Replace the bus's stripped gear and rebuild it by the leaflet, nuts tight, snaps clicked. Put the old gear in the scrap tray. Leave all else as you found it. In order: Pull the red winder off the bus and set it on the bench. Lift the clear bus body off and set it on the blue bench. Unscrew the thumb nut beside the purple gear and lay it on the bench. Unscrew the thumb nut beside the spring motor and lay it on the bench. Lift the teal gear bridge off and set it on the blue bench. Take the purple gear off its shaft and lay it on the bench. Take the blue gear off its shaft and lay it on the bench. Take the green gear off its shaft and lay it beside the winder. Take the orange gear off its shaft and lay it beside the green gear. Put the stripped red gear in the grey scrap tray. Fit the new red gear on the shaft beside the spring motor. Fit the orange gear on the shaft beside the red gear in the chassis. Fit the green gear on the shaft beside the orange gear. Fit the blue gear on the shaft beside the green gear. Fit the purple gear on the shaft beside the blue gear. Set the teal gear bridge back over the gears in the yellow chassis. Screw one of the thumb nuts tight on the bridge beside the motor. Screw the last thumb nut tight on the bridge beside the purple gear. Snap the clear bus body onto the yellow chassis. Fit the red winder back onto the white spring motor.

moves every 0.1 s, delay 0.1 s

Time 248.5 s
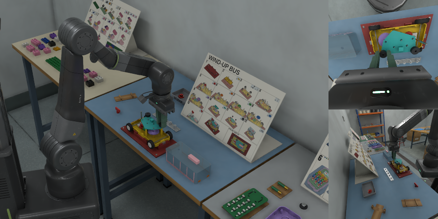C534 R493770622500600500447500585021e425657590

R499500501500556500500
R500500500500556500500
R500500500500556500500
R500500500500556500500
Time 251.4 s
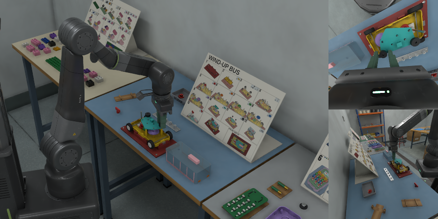C534 R493770622499600500454500589029e425657590

R500499500500443500500
R500499499500443500500
R499500499500444500500
R499500499500444500500
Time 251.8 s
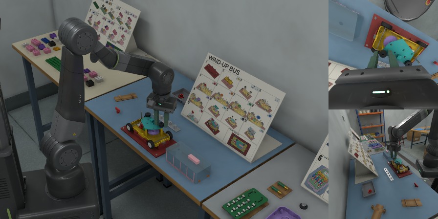C534 R493770622500600500403500526029e425657590

R500500500500444500500
R500499500501444500500
R499499499501444500500
R499499499500443499500
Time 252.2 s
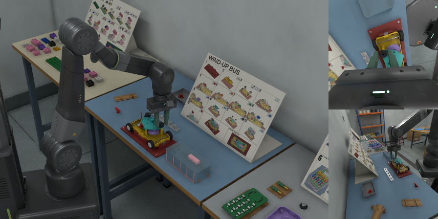C534 R493770622499600501416500446029e425657590

R500500499500443499500
R500500500501444500500
R500500500501445500500
R499499499500447500500
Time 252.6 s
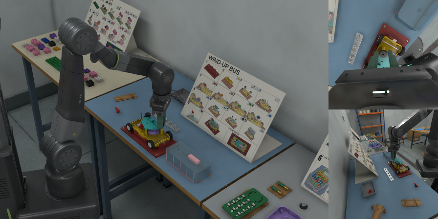C534 R493770622499600501483500401029e425657590

R499499499500454499471
R500499500500472499500
R500500500500490500500
hold
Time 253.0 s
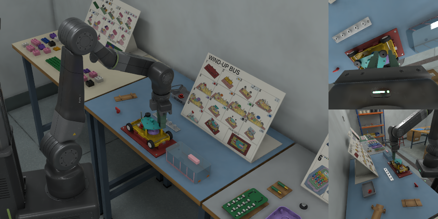C534 R493770622500600500536500407029e425657589

hold
hold
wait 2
R499500499500519500500
R499500499500539500500
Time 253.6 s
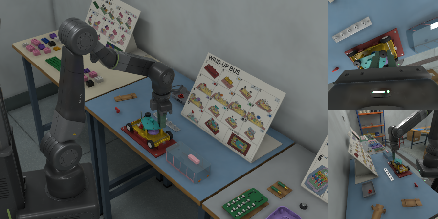C534 R493770622500600500534500406021e425657590

R499500499500550500500
R499500499500554500500
R499500499500556500500
R499500499500557500500
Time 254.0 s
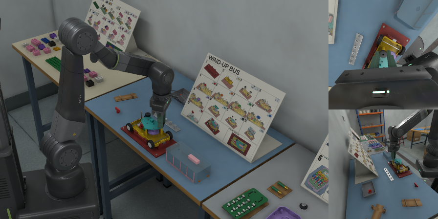C534 R493770622500600500461500408021e425657590

R499500499500557500500
R499500500500556500500
R499500500500556500500
R499500500500556501500
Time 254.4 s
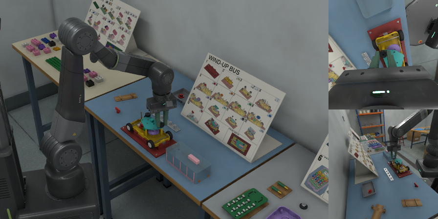C534 R493770622500600500406500467021e425657589

R499500500500556501500
R499500500500556501500
R499500500500557501500
R499500500500557501500
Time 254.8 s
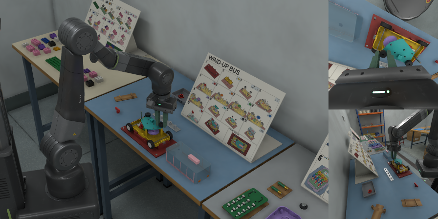C534 R493770622500600500412500547021e425657589

R499500500500556501500
R499500500500556501500
R499500500500557501500
R499500500500557500500
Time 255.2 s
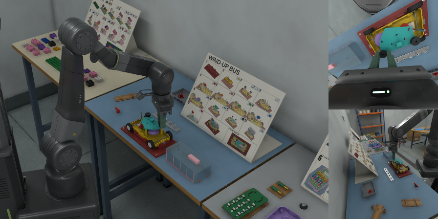C534 R493770622500600500476500597021e425657590

R499500500500556500500
R499500500500556500500
R499500500500556500500
R500500500500556501500
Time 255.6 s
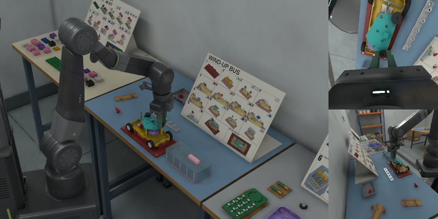C534 R493770622500600500556500583021e425657590

R500500500500557501500
R500500500500556500500
R500500500500552500500
R500500500500546500510
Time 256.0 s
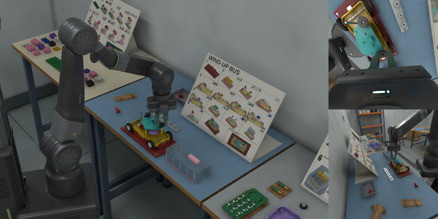C534 R493770622500600500599500516021e425657590

R500500500500529500508
hold
hold
hold
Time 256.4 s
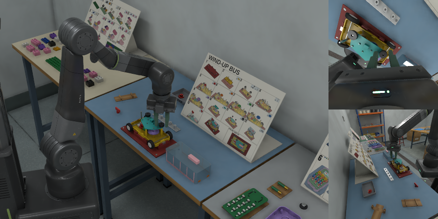C534 R493770622500600501598500481031e425657590

hold
R499500499
hold
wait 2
R499499500500481500500
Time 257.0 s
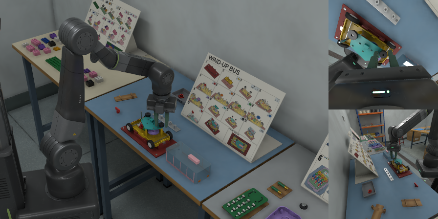C534 R493770622500600501598500482029e425657590

R499498500500461500500
R499499499500450500500
R500499499500446500500
R500500499500444500500
